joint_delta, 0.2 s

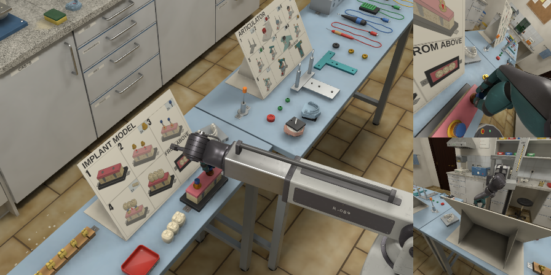R joints -7 89 157 -36 -90 91, 708 -27 976, -1 1 -100, 11 -99 -1, 9, tips 17 34 122, 23 57 122, 5 58 123, -8 30 71, -16 30 61. Torso joints 689. Base. Camera 118 890 2227, 38 -59 -71, -84 -54 -1

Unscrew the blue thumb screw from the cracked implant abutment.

R517499448528673267491t500520492i499493498m500490495r500499496l500500499 B500500500
